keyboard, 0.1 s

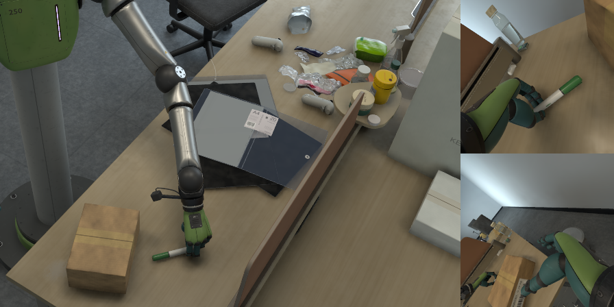R -446 1444 932, 93 32 15, 6 27 -96, 96, tips 15 -12 123, 21 106 124, 4 106 125, -13 107 122, -28 104 102. L 63 1637 1035, 0 100 0, -27 0 96, 12, tips 15 -32 125, 23 -59 126, 6 -58 125, -10 -43 56, -22 -42 51. Camera 1652, 8 75 65, 99 -11 0

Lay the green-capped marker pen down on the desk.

L> x12 thumb 0 6 2 index 0 -3 1 middle 0 -3 1
